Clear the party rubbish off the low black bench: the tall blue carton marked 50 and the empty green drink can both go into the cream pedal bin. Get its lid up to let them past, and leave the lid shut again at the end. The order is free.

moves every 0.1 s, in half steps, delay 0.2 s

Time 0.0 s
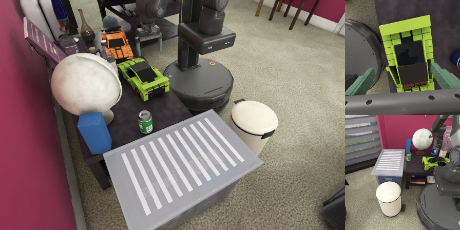C547 R473632495500600500412500452110e516493512

hold
R509502497499502502500
R521506490498506503495
R538510477493514507500
R558516466487520509491
R575522458483524508500
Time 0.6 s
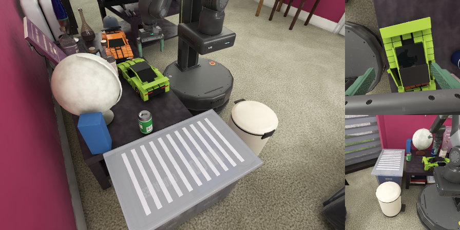C547 R476633493498600499411498455110e517493511

R583524451480528509495
R587526449478528505500
R590526449476526501496
R589526450474526500500
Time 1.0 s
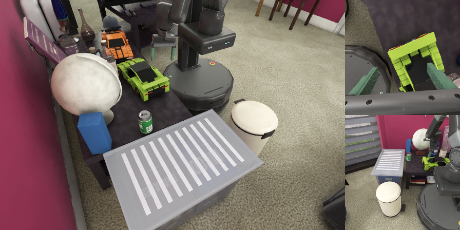C547 R493638483490599487404487474096e525493505

R591526451472526496496
R590528456474526493500
R590528456474524488496
R585530467474522485500
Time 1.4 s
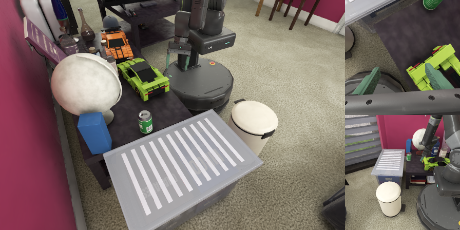C547 R514645472488594468401487499088e538499489

R582530472475520484496
R579532477475520479500
R576532482476518478497
R574534488477518476500
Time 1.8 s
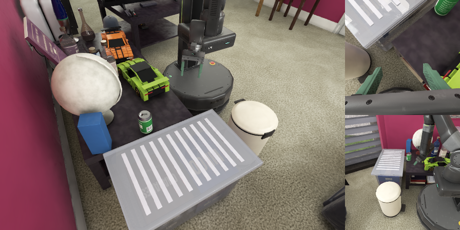C547 R530651466491589455401498515080e547507478

R573534490480518475496
R573536494482516472500
R570536498483514470497
R567538503483514470500
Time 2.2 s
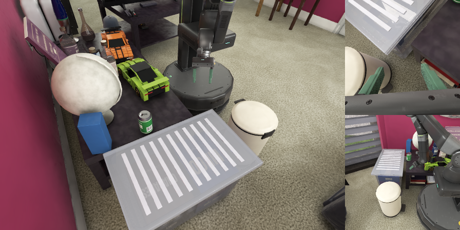C547 R546659463499582442406519527073e561524463

R566538504484514469497
R564538508486512467500
R565538511488510466497
R563538512491508466500
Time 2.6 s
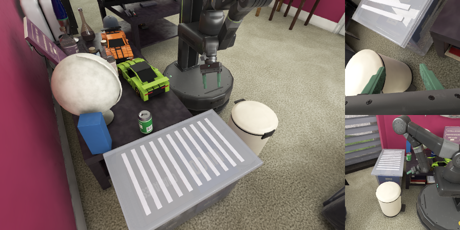C547 R561667464511574433416543534067e578547454

R562538514491508466496
R560538515494508465500
R561536513497506465500
R561536513498504463500
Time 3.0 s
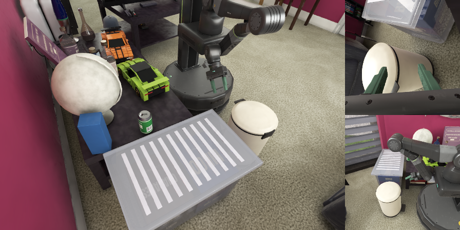C547 R575676466524565427433565536060e595571453

R560536515498504463495
R557534515499504464500
R557534515502502463497
R553532513504500464500
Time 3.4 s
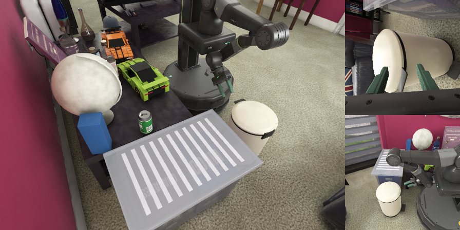C547 R588684469538555425455581537055e610590459

R549530512504500467500
R540524512505500474500
R528516508504500483500
R514508504501500491500
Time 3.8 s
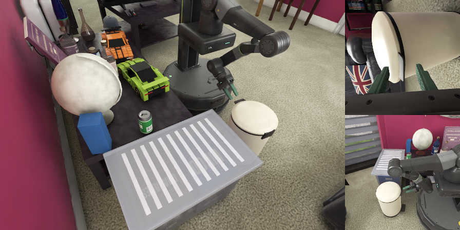C547 R599691472550546427477589540052e620603467

hold
hold
R500498500
hold
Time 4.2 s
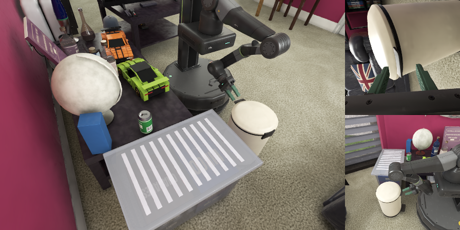C547 R602693473553544427482589541052e624607470

hold
hold
R500496500
hold
hold
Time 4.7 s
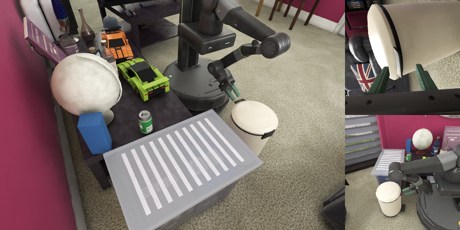C547 R602693473553544427482589541052e624606470

R501500498
R506498490
R512496477
R518496469
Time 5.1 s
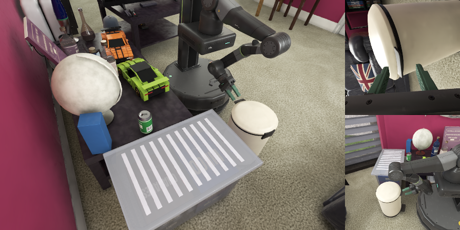C547 R602693472553544427482589541052e624606470

R521494468500502500500
R516488475
R511480483502500501500
R506460487506500502500
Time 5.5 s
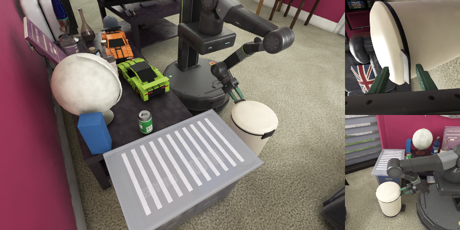C547 R606691466552544427482589541052e625599469

R506438487511502505500
R509420479515504507500
R513410468518504509500
R516404460517504511500
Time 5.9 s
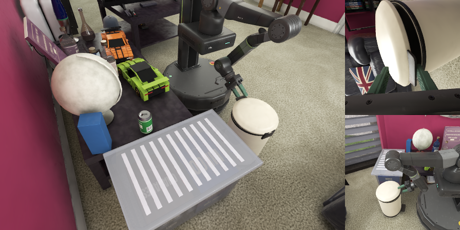C547 R608679462549552430480585548052e625577467

R517404459517504511497
R520410454520504510500
R522416447520504510495
R524420440519504512500
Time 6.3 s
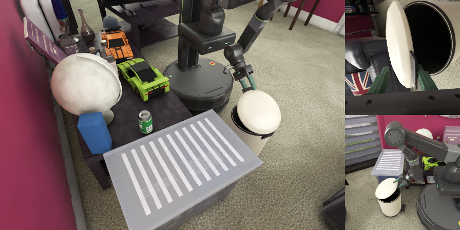C547 R611662454544563436475577559052e620546471

R529426433519502512500
R531434425519502512497
R532442421519504512496
R534450417519504512500
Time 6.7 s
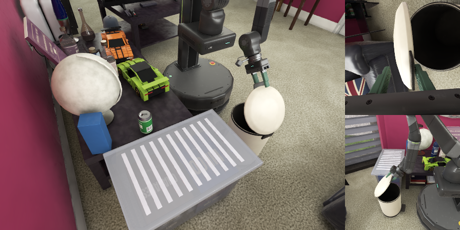C547 R617646441536575445470565569044e608513485

R535460416519502512500
R536470414519502512500
R537478412519502512500
R535488416517502511500
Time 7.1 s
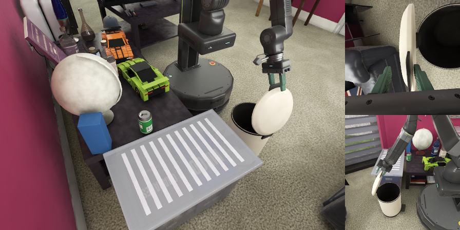C547 R626635420526586457466550580043e602504490

R531496425515502510500
R521500445512500508500
R514500464508500505500
R506500483
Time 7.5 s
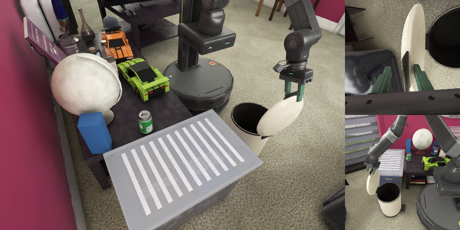C547 R633634405520592467464538585043e604510485

hold
hold
hold
R502498501
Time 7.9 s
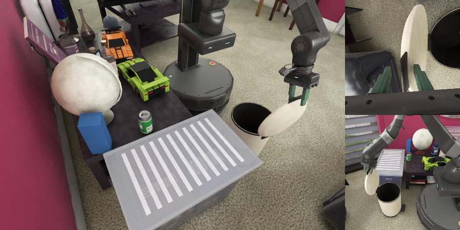C547 R634634402518593469463535586043e605514482

hold
hold
R496484500
R491466499500502500500
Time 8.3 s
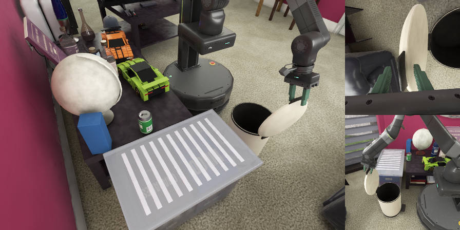C547 R634634402518593469463536586043e605514483

R483446496
R473438497500502500503
R453450499501502503500
R432474502501500506505
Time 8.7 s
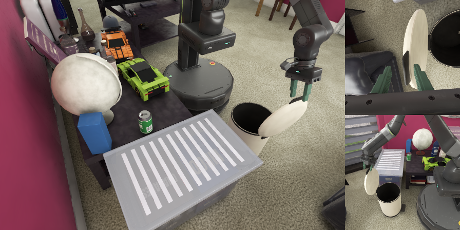C547 R631624401518593469464536586043e601508486

R413500506503500507500
R400516507505500508503
R395524508505498508500
R395524508503498509504
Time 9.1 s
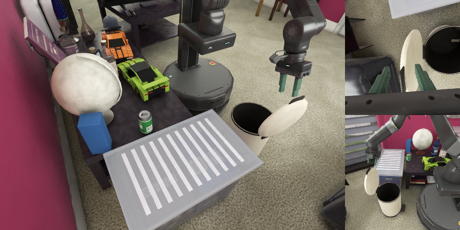C547 R616622401514594470463533587052e595505486

R395524508503500509500
R395524508505502508503
R395524508506502506500
R396524510507500507503
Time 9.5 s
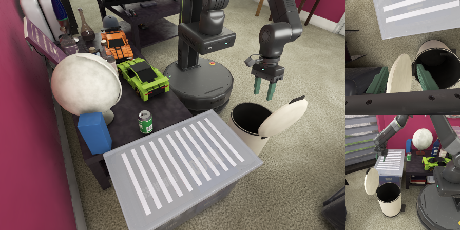C547 R593628403508596473460528588059e586504483

R396522510507500507500
R396522510506502506503
R396522510506502506500
R396524510506502506503
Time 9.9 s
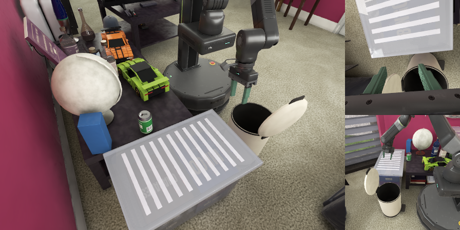C547 R570633404504598478460522589065e575506478

R396522510507502504500
R396522510507502504504
R396524510507502504500
R396522510507500504503
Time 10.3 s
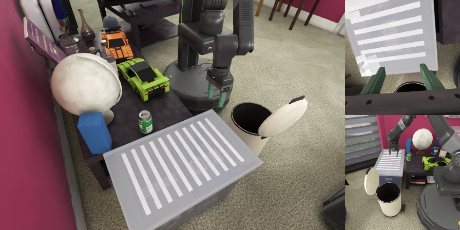C547 R544640406500599484461515591071e561511473

R396522510508500503500
R398522511506502502503
R398524511506502502500
R398522511506500502503
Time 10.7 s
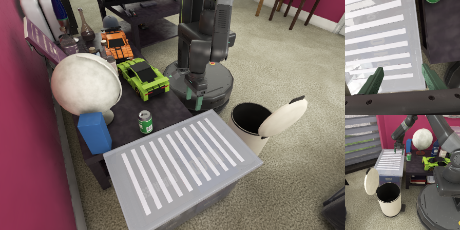C547 R524644407499599489461510591078e551515470

R399522509506500502500
R399522509507500500503
R398522511507500500500
R399522509506500499503
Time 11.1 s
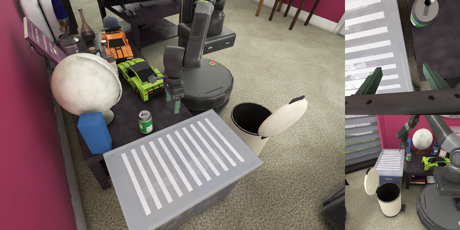C547 R501650409498600494461505592084e537523468

R405520508506498499500
R415518507506498499500
R436512507
R459508505502500501500
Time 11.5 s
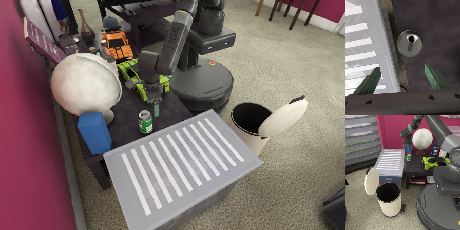C547 R480655411500600499460501592086e524533466

R482502503
hold
R499498502500500500500
hold
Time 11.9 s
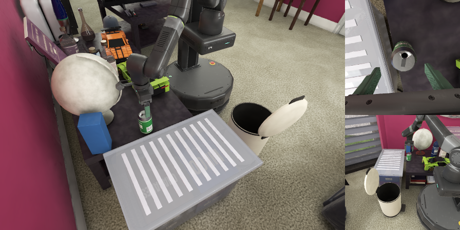C547 R472657411500600500460500592086e518538466

hold
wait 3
R502496504
hold
hold
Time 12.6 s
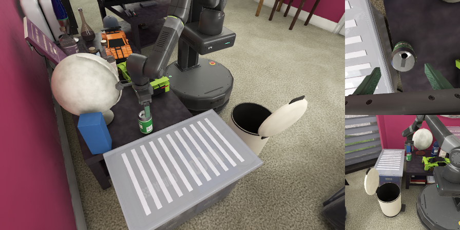C547 R472657411500600500460500592086e518538466

hold
R500504500
R500516500e498520499
R502532501e498536499
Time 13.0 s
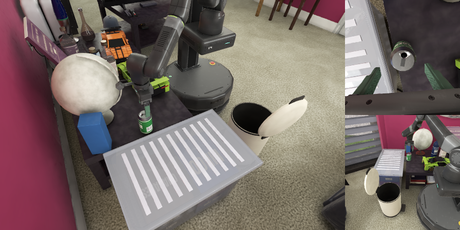C547 R472657411500600500460500592086e518539466

R501544503e498546499
R499546502e498548499
R499542502e498546499
R502540501e500544500
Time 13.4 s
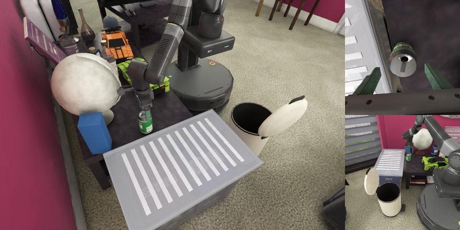C547 R472665411500600500460500592086e518545466

R502532501e502540501
R502518501e501528503
hold
hold
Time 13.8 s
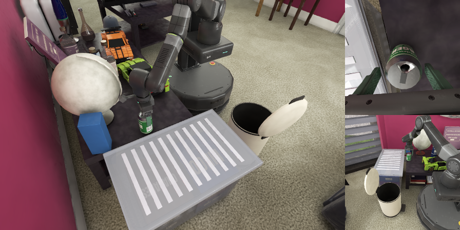C547 R472673411500600500460500592086e518554466

R499500502
hold
hold
hold
